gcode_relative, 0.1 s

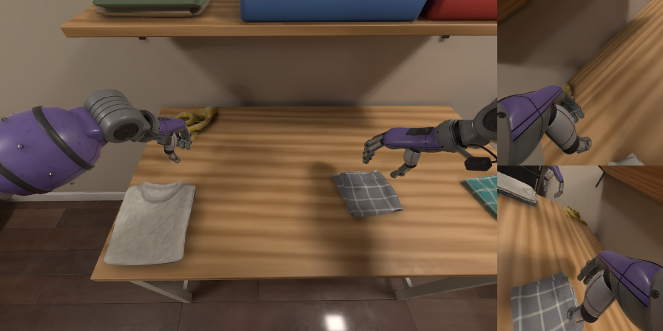R 486 -342 903, 1 1 -100, 70 71 2, 54, tips 15 12 124, 21 82 125, 4 82 125, -12 82 121. L 539 186 898, 0 0 -100, -96 27 0, 36, tips 15 -21 124, 21 -72 125, 4 -72 125, -12 -72 122. Base. Head 0 52. Camera 158 0 1316, 62 0 -78, 0 -100 0

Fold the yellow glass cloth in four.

T1 G91 G1 X0.0 Y0.0 Z0.0 A0.0 B0.0 C0.0 S54.0
T2 G91 G1 X16.3 Y4.3 Z-2.9 A-0.1 B0.2 C2.5 S29.4
T2 M100 (thumb) 0.1 -1.0 0.0
T2 M100 (index) 0.0 1.3 0.0
